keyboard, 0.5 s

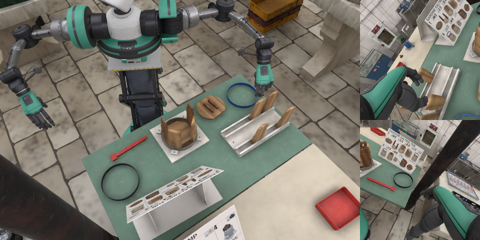R -629 988 680, 15 99 8, 48 0 -88, 96, tips 15 -12 123, 21 106 124, 4 106 125, -13 107 122, -28 104 102. L 336 1010 819, 4 100 4, -1 -4 100, 35, tips 15 -22 124, 24 -72 125, 6 -72 125, -10 -40 66, -21 -39 59. Base. Camera 1287, -3 84 54, 100 3 0

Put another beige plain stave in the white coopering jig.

L> d36 f58 w12 k1 q27 j2
